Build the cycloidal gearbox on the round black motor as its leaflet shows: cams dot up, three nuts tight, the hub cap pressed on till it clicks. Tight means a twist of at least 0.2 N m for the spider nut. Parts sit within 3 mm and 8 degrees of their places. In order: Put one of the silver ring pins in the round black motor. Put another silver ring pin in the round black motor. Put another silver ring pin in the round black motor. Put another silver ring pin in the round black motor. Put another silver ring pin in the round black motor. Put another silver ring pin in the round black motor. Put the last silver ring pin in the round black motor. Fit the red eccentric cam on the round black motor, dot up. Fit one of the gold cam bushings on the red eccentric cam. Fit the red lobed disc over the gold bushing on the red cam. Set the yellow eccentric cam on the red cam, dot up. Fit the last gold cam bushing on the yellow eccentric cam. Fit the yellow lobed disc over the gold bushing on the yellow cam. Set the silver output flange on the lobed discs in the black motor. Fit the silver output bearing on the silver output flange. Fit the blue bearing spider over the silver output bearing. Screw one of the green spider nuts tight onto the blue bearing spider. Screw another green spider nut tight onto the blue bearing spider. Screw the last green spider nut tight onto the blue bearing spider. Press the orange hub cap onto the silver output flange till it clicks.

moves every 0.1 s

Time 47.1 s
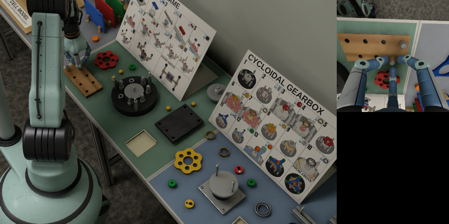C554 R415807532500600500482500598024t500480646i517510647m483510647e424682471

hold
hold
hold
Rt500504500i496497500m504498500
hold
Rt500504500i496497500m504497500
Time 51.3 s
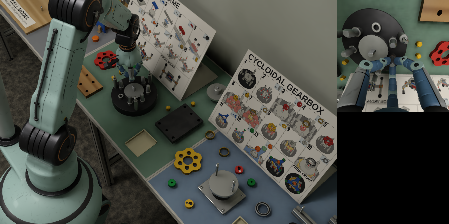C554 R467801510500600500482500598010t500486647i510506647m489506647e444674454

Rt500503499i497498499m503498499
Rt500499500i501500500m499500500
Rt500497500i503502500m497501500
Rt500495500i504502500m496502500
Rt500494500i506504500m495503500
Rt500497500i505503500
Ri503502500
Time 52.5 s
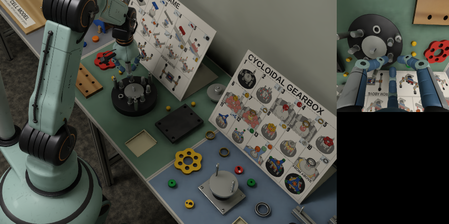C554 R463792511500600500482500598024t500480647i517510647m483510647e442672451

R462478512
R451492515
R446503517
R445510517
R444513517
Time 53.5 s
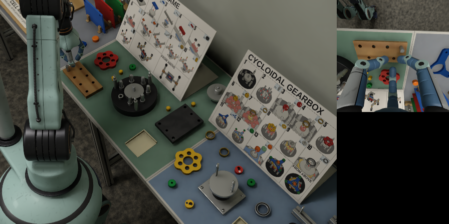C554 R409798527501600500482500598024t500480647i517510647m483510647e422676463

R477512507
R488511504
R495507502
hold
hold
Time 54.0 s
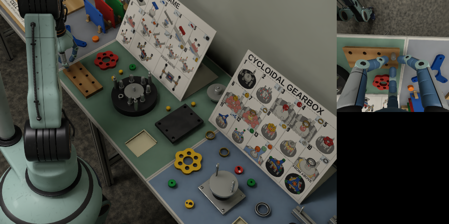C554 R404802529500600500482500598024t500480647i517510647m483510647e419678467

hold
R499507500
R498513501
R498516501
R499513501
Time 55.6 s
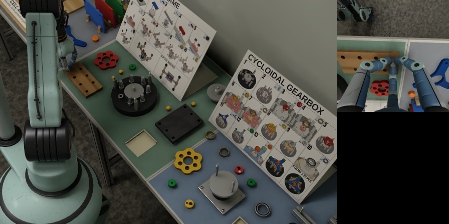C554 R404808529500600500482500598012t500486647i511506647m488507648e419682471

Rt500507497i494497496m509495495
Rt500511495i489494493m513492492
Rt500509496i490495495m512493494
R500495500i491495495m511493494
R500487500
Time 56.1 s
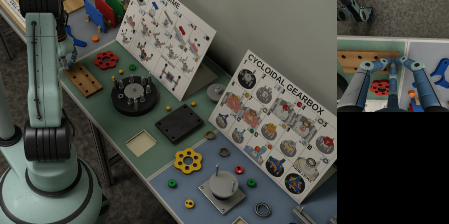C554 R404808529500600500482500598009t500488647i511506646m489507647e419681471

R508479495
R520474486
R533475477
R543479470
R547484467t500509496i490494494m512492493
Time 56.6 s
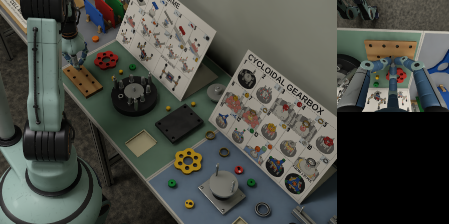C554 R419795519500600501482499598009t500488647i511506646m489507647e425672457

R548486467t500510495i488493493m513491492
R548485467t500511494i487492492m515490491
R547485467
R548488466
R547493467t500511495
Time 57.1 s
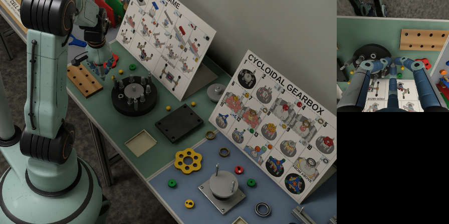C554 R445787501499600501482499598009t500488646i511506646m490507647e433665439

R541502472
R531514479
R520520487
R511518493
R504512497
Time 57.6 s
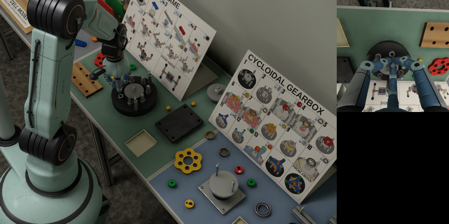C554 R458795492500600500482500598009t500488647i511506646m490507647e437665438

Rt500510495i489494494m512491492
R500501500t500508496i491495495m510492494
hold
hold
R501504500
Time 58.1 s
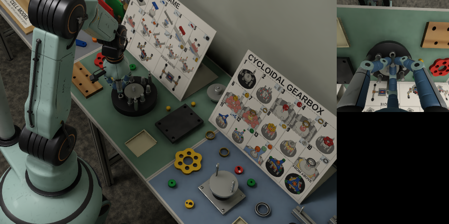C554 R458795492500600500482500598009t500487647i511506646m489506647e438666439

R501507500
R500508500
R500508500
R500508500
R500508500
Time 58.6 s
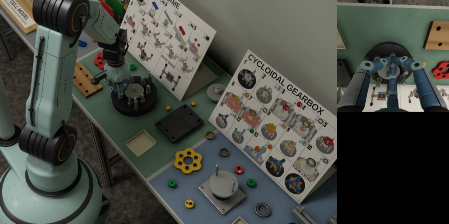C554 R458800492500600500482500598009t500487647i511506646m489506647e439667442

R500506500
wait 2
Rt500507497i492496496m509493495
Rt500502499i497499499m503498499
Rt500499500i501501500m499501500
Rt500497500i503502500m497502500
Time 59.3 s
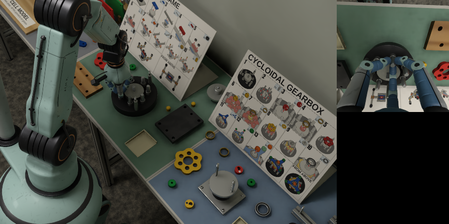C554 R458801492500600500482500598011t500486647i512506647m489507648e440668443

Rt500495500i504502500m496502500
Rt500488499i510506500m489506499
Rt500491500i508505500m492504499
Rt500495500
hold
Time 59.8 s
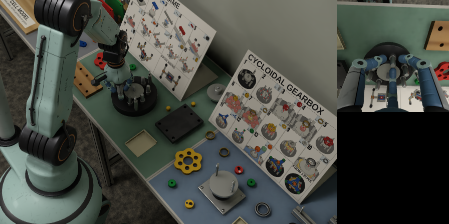C554 R458801492500600500482500598033t500475647i521512646m479512646e440668444

hold
R500499500
R500492500t500501500
R501482499
R507471494500503500500
R516466488500507500500
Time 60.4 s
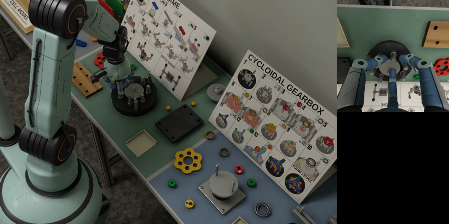C554 R459794491500600500484500599033t500476647i521512646m479512646e437665437

R531475478500513500500
R543488470500517501500
R548497467499520500500
R550501466499523500500
R549504466499525500500
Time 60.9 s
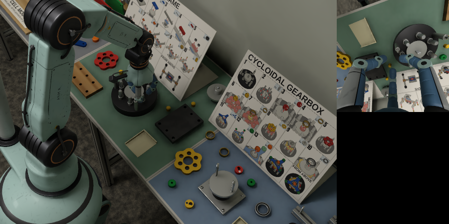C554 R481787476499600501516499599033t500476647i521512646m479512646e439663429

R549505465499526499500
R549506465499526499500
R549506466499527499500
R550506466499528499500
R550506465499528499500
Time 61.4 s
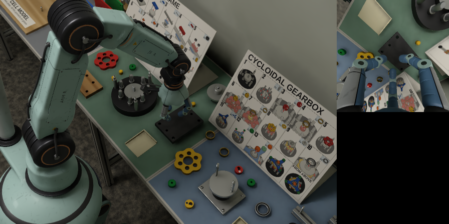C554 R508789457499600501561500579033t500476647i521512646m479512646e451666429

R550507465499528499500
R550507465499528499500
R550507466499526499500
R550506465499525499500
R550506465499524499500
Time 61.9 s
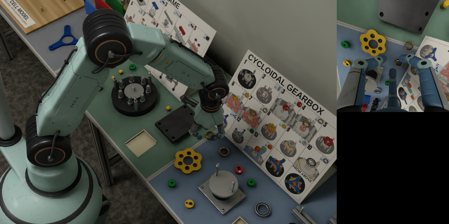C554 R534792438499600501591500540033t500476647i521512646m479512646e468674426

R550507466499522499500
R549511467499520499500
R543515470499517499500
R530524479500511499500
R514530490500505499500
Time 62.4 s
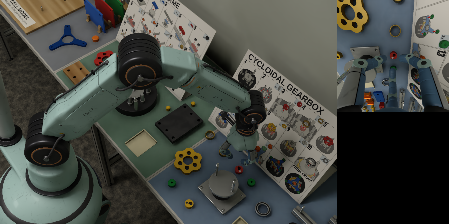C554 R557799421499600501600501508033t500476647i521512646m479512646e485688420

R504527498
R501519500
R500510500
hold
hold
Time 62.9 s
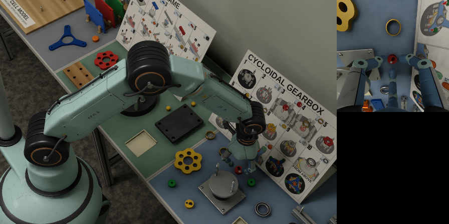C554 R558808421500600500600500507033t500476647i521512646m479512646e489692420

hold
R501507497
R502513495
R502516496
R501514499
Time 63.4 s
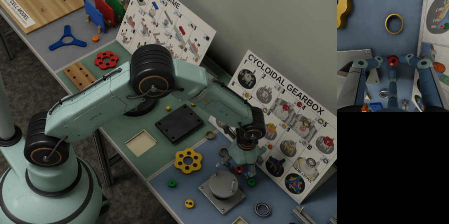C554 R559813419500600500600500507033t500476647i521512646m479512646e491694419

R500509500
hold
hold
hold
Rt500505500i496498500m504498500
hold
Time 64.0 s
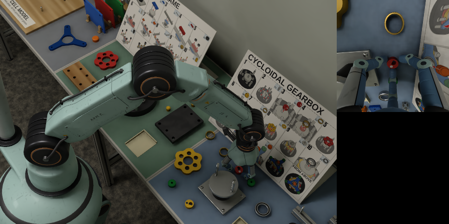C554 R559815419500600500600500507029t500479647i520511647m480511646e492695419

Rt500505500i496498500m504498500
Rt500505500i496498500m504498500
Rt500501500i499499500m501499500
Rt500505497i494496497m506496497
Rt500509495i489493494m511493494
Rt500511494i486492492m514492492
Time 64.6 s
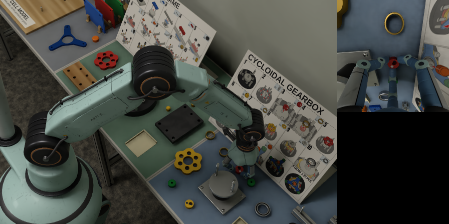C554 R559815419500600500600500507023t500482647i517510647m483510647e492695419

R500495500t500510495
R500486500
R500473500t500510496i487493494m513493494
R499458501
R489456510500499500500
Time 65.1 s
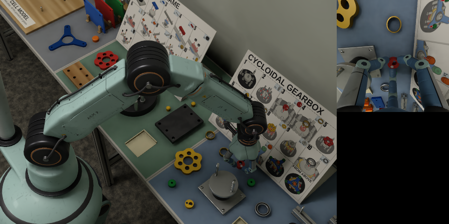C554 R559803419501600500600499507022t500482646i517510646m483510646e487690419

R471469524500496501500
R459484535500494501500
R454491540500494500500
R453495540500493501500
R453496540500493501500
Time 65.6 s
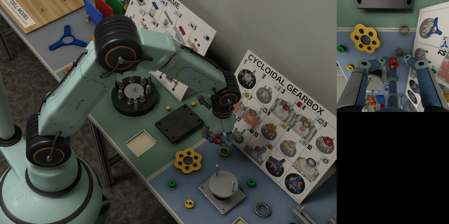C554 R538793437501600500599499517022t500483646i517510646m483510646e470676426

R453497541500492501500
R453497541500491501500
R453497540500492501500
R452496541501492501500
R453496541501491501500
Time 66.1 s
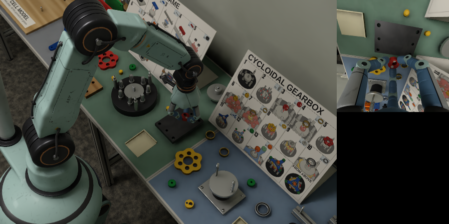C554 R512791460501600499595500532022t500483646i517510646m483510646e455669431

R454496540501491501500
R453496541500491501500
R453497541500492501500
R455497540501493501500
R455498540501493501500
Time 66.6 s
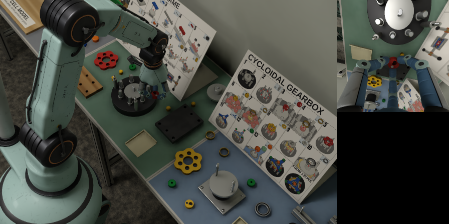C554 R487789482501600499589500546022t500483646i517510646m483510646e444666435

R458502537501494501500
R465509531501496501500
R476513522500497501500
R485514514
R493511507
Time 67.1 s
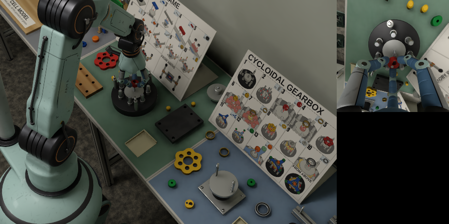C554 R471794496500600499585500553022t500483646i517510646m483510646e442668443

hold
hold
R500500500501500500500
hold
hold
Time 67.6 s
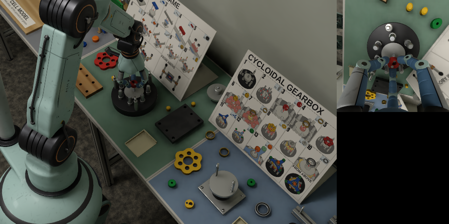C554 R470795497500600500585500553022t500483646i517510646m483510646e443668443

R500503499500501500500
R500507499
R500508499500501500500
R500508500
R500510500
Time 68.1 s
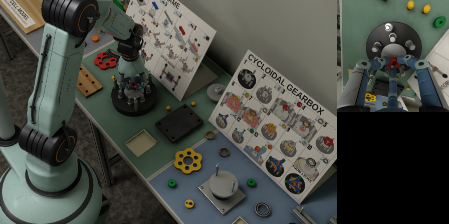C554 R470798496500600500586500551022t500483646i517510646m483510646e444669445

R500512500
R500512500
R500510501
R500506500
hold
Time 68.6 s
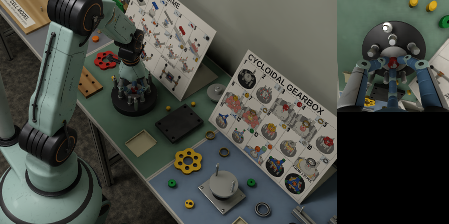C554 R470804496500600500586500551022t500483646i517510646m483510646e446672448

hold
Rt500507497i490494495m510495495
Rt500502499i497498499m504498499
Rt500499500i501501500m499500500
Rt500497500i503502500m497502500
Rt500496500i503502500m497502500
hold
Rt500497500
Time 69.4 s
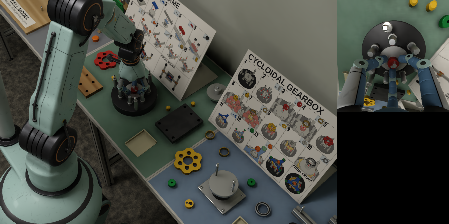C554 R470804496500600500586500551031t500477646i520512646m480512646e446672448

hold
R500499500
R500491500
R502481499
R510470493
R520466485
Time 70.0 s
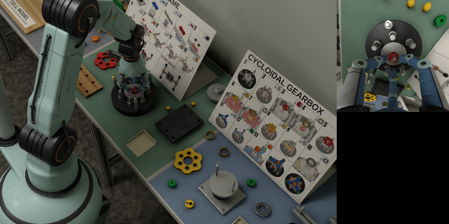C554 R472796495500600500586500551032t500476646i521512646m479512646e443669443

R534476474500501500500
R544493467
R550504464499502500500
R550510463
R550511463499501500500
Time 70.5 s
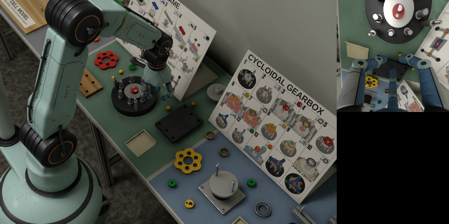C554 R492791480500600501587500550032t500476646i521512646m479512646e449668436

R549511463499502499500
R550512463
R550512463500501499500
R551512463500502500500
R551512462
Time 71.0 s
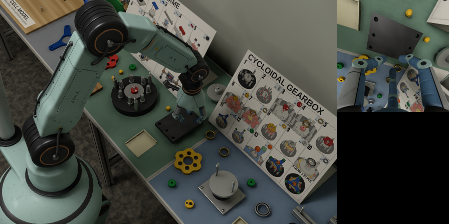C554 R522797458499600501588500547032t500476646i521512646m479512646e464674433

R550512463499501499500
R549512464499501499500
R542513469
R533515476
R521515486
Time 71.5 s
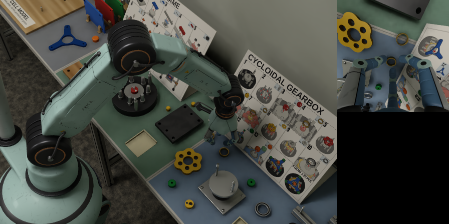C554 R543803441499600500589501546032t500476646i521512646m479512646e480684428

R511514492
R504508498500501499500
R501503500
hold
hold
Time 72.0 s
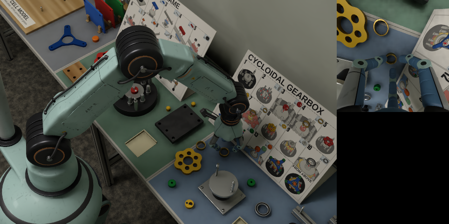C554 R548808438500600500589500545032t500476646i521512646m479512646e483687428

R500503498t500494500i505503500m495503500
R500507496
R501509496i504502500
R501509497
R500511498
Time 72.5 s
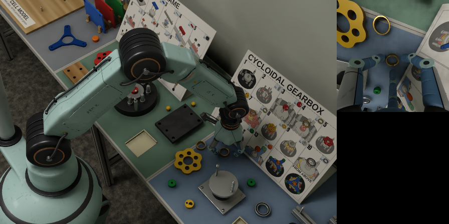C554 R548812437500600500589500545043t500470646i525515647m475515647e485689427

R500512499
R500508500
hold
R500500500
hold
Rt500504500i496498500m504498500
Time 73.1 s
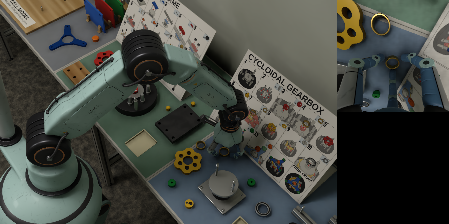C554 R548815437500600500589500545043t500470646i525515647m474515647e486691428

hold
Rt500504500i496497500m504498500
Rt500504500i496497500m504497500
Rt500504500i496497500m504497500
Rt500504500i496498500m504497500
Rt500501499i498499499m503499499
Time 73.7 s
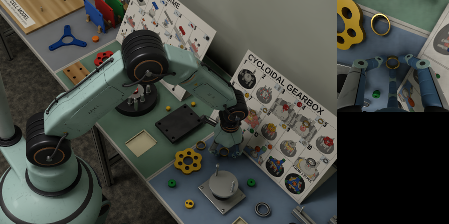C554 R548814437500600500589500545031t500476647i520511647m480512647e486691428

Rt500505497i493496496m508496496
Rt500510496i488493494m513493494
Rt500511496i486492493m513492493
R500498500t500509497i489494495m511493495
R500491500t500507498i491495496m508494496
